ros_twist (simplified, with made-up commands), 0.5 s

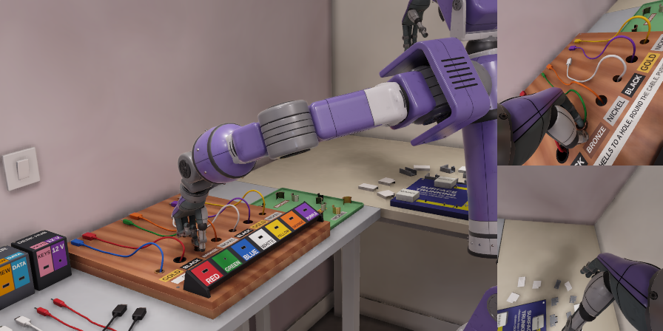R 561 -369 437, -44 18 -88, 83 -29 -47, 96, tips 15 -12 123, 21 106 124, 4 106 125, -13 107 122. L 405 535 55, -23 0 -97, -97 0 23, 3, tips 15 -33 124, 16 -58 125, 7 -44 74, -10 -40 65. Base. Camera -763 1141 645, 80 -52 -29, -55 -83 -5

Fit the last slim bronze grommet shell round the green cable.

right_twist: {linear: {x: 0.000, y: 0.000, z: 0.000}, angular: {x: 0.00, y: 0.00, z: 0.00}}
right_gripper: {position: 0.096}
right_thumb: {thumb_x: 0.000, thumb_y: 0.000, thumb_z: 0.000}
right_index: {index_x: 0.000, index_y: 0.000, index_z: 0.000}
right_middle: {middle_x: 0.000, middle_y: 0.000, middle_z: 0.000}
right_ring: {ring_x: 0.000, ring_y: 0.000, ring_z: 0.000}
left_twist: {linear: {x: -0.007, y: 0.001, z: -0.003}, angular: {x: 0.00, y: 0.00, z: 0.00}}
left_gripper: {position: 0.007}
left_thumb: {thumb_x: 0.000, thumb_y: -0.003, thumb_z: 0.001}
left_index: {index_x: 0.001, index_y: 0.000, index_z: -0.002}
left_middle: {middle_x: 0.000, middle_y: 0.000, middle_z: 0.000}
left_ring: {ring_x: 0.000, ring_y: 0.000, ring_z: 0.000}
cmd_vel: {linear: {x: 0.000, y: 0.000}, angular: {z: 0.000}}
